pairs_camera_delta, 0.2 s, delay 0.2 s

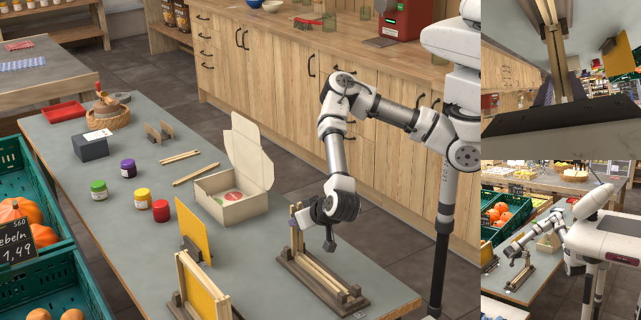R 153 156 1553, -35 23 91, -86 30 -41, 32. Base. Camera 988, -7 -89 -45

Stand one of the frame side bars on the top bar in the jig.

position x=+1 y=+7 z=+3 rotation rx=-0.7 ry=+0.2 rz=-0.3 grip=-32 | base forward=+0 left=+0 turn_left=+0.0
